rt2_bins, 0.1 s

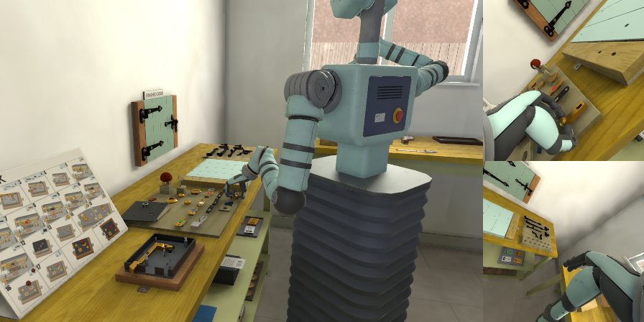R 366 -425 415, 0 0 -100, 100 0 0, 81, tips 13 -10 103, 18 89 104, 3 90 105. L 325 249 0, 3 3 -100, -74 -68 -4, 7, tips 15 -25 90, 15 -53 91, 6 -36 63. Base. Camera -632 953 478, 77 -59 -27, -60 -80 2

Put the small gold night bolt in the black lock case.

0 128 128 128 128 128 128 0 128 128 128 128 128 128 128 128 128 128 128 128 128 128 128 243 128 128 128 128 129 128 128 128 128 128 128 128
